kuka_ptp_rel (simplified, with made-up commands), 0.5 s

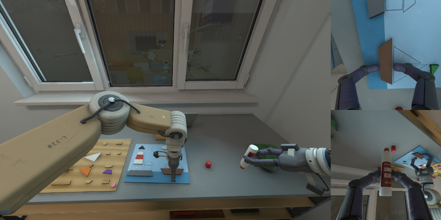R joints 113 65 -103 129 -47 -6 22, 440 -219 193, 50 48 -72, -68 73 1, 19, tips 0 -18 146, 0 18 146. L joints 99 -6 -116 72 -66 14 2, 416 61 8, -1 0 -100, 98 22 0, 29, tips 0 23 130, 0 -22 131. Torso joints 416. Base. Head 14 31. Camera 117 20 547, 82 21 -52, 25 -97 0

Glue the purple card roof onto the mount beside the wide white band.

R: PTP_REL {A1 -0.04, A2 -0.09, A3 -0.02, A4 0.02, A5 0.01, A6 -0.11, A7 0.06}
R: GRIP(3.5)
L: PTP_REL {A1 5.47, A2 9.10, A3 2.84, A4 13.57, A5 -2.16, A6 -0.68, A7 2.61}
L: GRIP(21.0)
L: SET_thumb({thumb_x 0.0, thumb_y -4.0, thumb_z 0.1})
L: SET_index({index_x 0.0, index_y 3.6, index_z 0.1})
